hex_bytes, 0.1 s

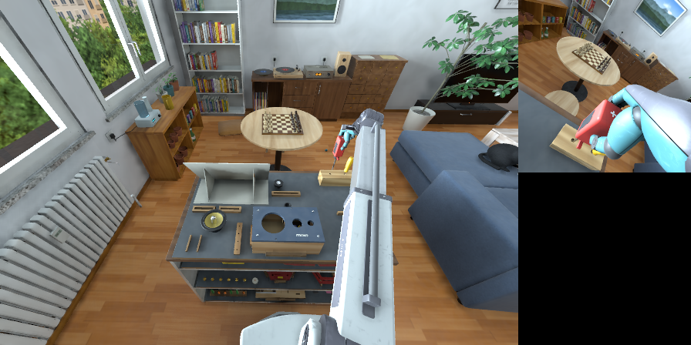R 423 569 810, -7 100 0, 4 1 100, 36, tips 17 19 122, 24 70 123, 7 71 123, -8 29 64, -17 31 56. Base. Camera 879, 0 69 73, 100 0 0

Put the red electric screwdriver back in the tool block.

7E6823865800800800C63800800800800800800800800800800800800800800800800800800
